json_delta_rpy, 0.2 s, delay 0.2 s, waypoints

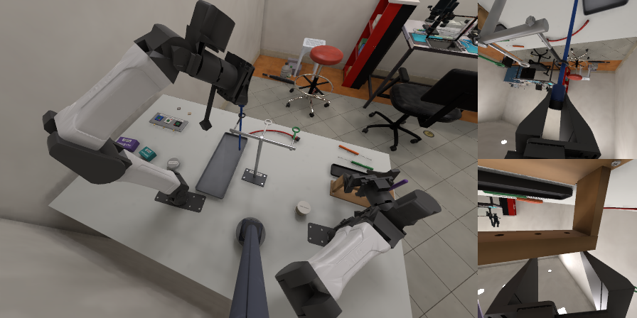R 274 -328 913, 96 23 -16, -26 93 -25, 75. L 312 111 1116, 63 -48 -61, 60 80 -1, 21. Camera -92 17 1432, 52 13 -84, 25 -97 0

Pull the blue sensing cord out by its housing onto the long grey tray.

{"left": {"position": {"x": -7.1, "y": 5.1, "z": 65.6}, "rotation": {"roll": -3.7, "pitch": -4.8, "yaw": -0.2}, "grip": 0.15}}
